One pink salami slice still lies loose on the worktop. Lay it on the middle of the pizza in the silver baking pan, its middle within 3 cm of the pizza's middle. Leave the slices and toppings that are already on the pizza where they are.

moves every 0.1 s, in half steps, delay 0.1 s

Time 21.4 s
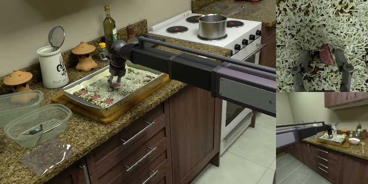C529 R458661565474593526570500572044e490616536

hold
hold
hold
R500492502e500492502
R500476502e500476502
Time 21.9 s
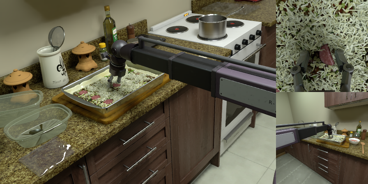C529 R458660565474593526570500572044e490615536

R500460500e500462500
R500448498e502456498
R500440500e505454495
R500444500e503456496
R500446500e500456500
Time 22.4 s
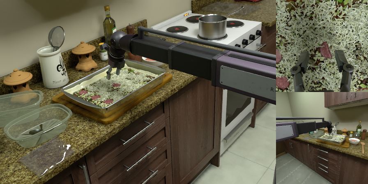C529 R458648565473593527570500572044e490603536

R500446500e500456500
R500444500e500456500
R500446500e500456500
R500450500e498456502
R500462500e495460503
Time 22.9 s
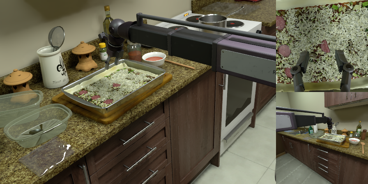C529 R458636565473593526570500572044e490591536

R500480500e497478504
hold
hold
hold
hold
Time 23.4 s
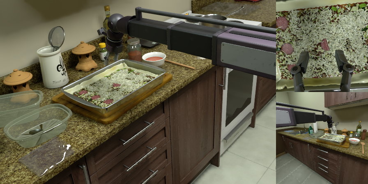C529 R458634565474593526570500572044e490588536

hold
hold
hold
hold
hold
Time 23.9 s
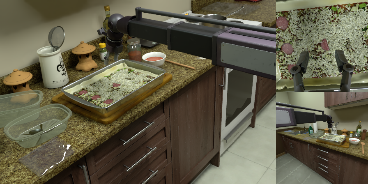C529 R458634565474593526570500572044e490588536

hold
hold
hold
hold
hold
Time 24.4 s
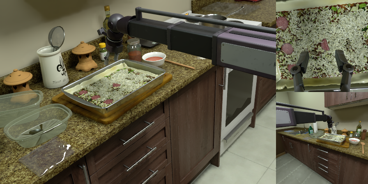C529 R458634565474593526570500572044e490588536

hold
hold
hold
hold
hold
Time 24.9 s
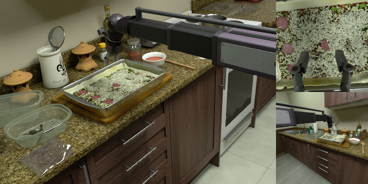C529 R458634565474593526570500572044e490588536

hold
hold
hold
hold
hold
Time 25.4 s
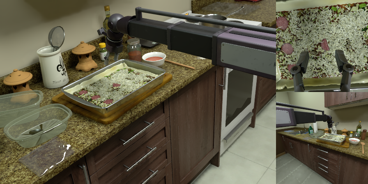C529 R458634565474593526570500572044e490588536

done
